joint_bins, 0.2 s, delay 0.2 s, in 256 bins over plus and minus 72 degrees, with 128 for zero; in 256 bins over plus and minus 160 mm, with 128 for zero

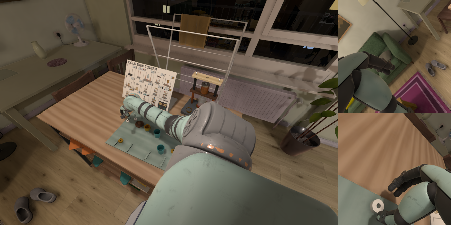R joints 24 32 3 59 42 -58 20, 535 -475 49, 0 -1 -100, 97 -26 0, 35, tips 13 15 105, 20 63 105, 5 63 105. L joints 81 86 -47 106 119 -103 73, 461 319 527, 0 0 -100, -100 0 0, 81, tips 13 10 103, 18 -89 104, 3 -90 105. Torso joints 424. Base. Head -63 46. Camera 32 -72 698, 31 -62 -72, -89 -46 1

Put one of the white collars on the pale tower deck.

129 127 127 123 128 133 125 113 128 128 128 128 128 128 128 128 128 128 128 128 128 128 128 128 255 128 128 128 128 128 128 128 128 128 128 128 128 128 128 128
